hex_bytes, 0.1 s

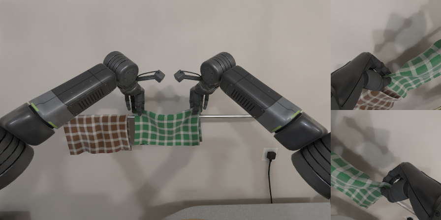R 116 152 568, -2 97 26, -8 -26 96, 0, tips 16 39 123, 21 54 125, 4 53 125, -13 52 121, -28 52 109. L -100 152 558, 1 97 26, -2 26 -97, 0, tips 15 -39 124, 22 -53 126, 4 -54 125, -12 -54 122, -28 -51 109. Base. Head 0 14. Camera 1536, 0 25 97, 100 0 0

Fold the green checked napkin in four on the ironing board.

7FF8007F9800800800FFF8008008008008008008008008008008008008008008008028007F8800800800FFC80080080080080080080080080080080D800800800800800800800800800
